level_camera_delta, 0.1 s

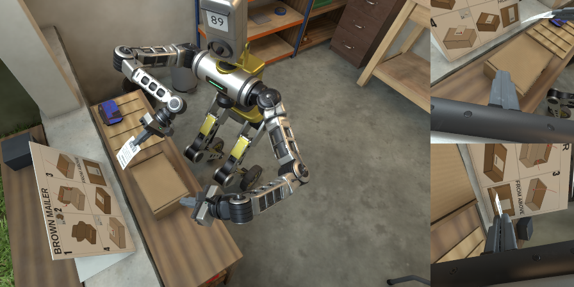R -279 765 546, -73 49 -47, -41 -87 -26, 0. L -82 752 310, -78 53 32, 38 0 92, 0. Base. Camera 1681, 2 81 58, 100 -2 0

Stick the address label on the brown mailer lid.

R541502468499498501501 L500500500 B500500500
